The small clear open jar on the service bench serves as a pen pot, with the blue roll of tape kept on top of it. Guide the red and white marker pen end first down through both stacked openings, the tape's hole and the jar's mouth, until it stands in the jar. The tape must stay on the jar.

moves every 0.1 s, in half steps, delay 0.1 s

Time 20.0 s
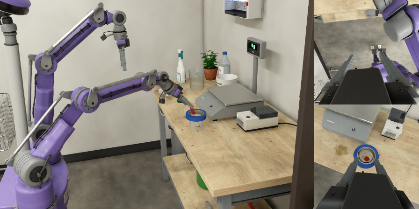C522 R531667653560575530546498411050e414615565 L452610645500600500519500402080e366590617

R452442477
R452446477
R460456479
R471468486
R485484494
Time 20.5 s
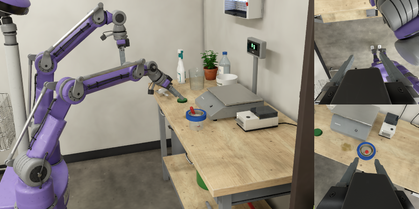C522 R519652647560575530546498411050e405604558 L452610645500600500519500402080e366590617

hold
hold
hold
hold
hold
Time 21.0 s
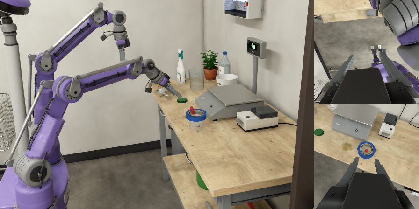C522 R518651647560575530546498411050e404604557 L452610645500600500519500402080e366590617

hold
hold
hold
hold
hold
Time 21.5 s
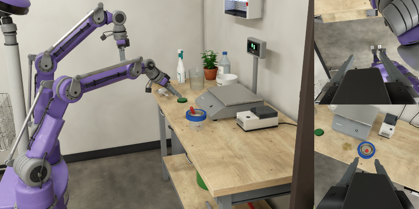C522 R518652647560575530546498411050e404604557 L452610645500600500519500402080e366590617

done
